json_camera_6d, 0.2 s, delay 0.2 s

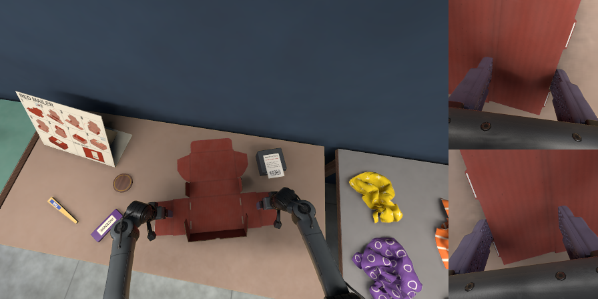R 202 260 940, -11 37 92, -99 4 -13, 81. L -284 299 923, 11 35 93, -99 13 7, 72. Base. Head 0 69. Camera 995, 0 -36 -93
{"right": {"position": [0.202, 0.260, 0.940], "rotation": [0.084, 0.930, -0.359, -0.991, 0.039, -0.131], "gripper": 0.081}, "left": {"position": [-0.284, 0.299, 0.923], "rotation": [0.090, 0.927, -0.364, -0.989, 0.125, 0.073], "gripper": 0.072}, "base": [0.000, 0.000, 0.000], "head": [0.001, 1.200]}

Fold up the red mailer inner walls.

{"right": {"position": [0.177, 0.240, 0.914], "rotation": [0.086, 0.929, -0.359, -0.995, 0.061, -0.081], "gripper": 0.070}, "left": {"position": [-0.261, 0.276, 0.900], "rotation": [0.086, 0.928, -0.363, -0.995, 0.099, 0.017], "gripper": 0.070}, "base": [0.000, 0.000, 0.000], "head": [0.000, 1.200]}
